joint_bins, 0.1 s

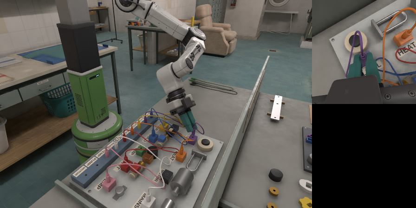R joints -29 62 102 106 -24 -69 -67, 798 -251 76, 59 -22 -77, -36 -93 0, 12. Torso joints 561. Base. Camera 1000 -837 535, -45 73 -50, 85 52 -1

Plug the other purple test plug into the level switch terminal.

128 127 129 127 129 129 128 0 128 128 128 128
